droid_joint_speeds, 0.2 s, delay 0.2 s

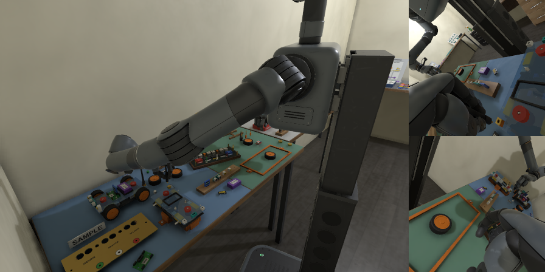R joints -41 54 19 127 93 -79 -80, 267 -369 122, 0 1 -100, 12 99 1, 31, tips 17 14 109, 27 79 110, 6 44 75, -13 40 67. L joints 42 53 -60 58 -59 90 41, 488 232 107, 0 -27 -96, 71 68 -19, 0, tips 16 -38 123, 24 -56 126, 6 -50 122, -14 -43 56. Torso joints 788. Base. Camera -37 802 632, 46 -78 -42, -87 -49 -4

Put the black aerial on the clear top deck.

[0.00, 0.00, 0.00, 0.00, 0.00, 0.00, 0.00, 0.67, 0.000, 0.000, 0.000, 0.000, 0.000, 0.000, 0.000, 0.000, 0.000, 0.000, 0.000, 0.000, 0.03, -0.09, -0.06, -0.17, 0.01, 0.10, 0.00, 1.00, 0.005, -0.001, 0.005, 0.000, 0.000, 0.000, 0.000, 0.000, 0.000, 0.000, 0.000, 0.000, 0.000, 0.000, 0.000, 0.00]
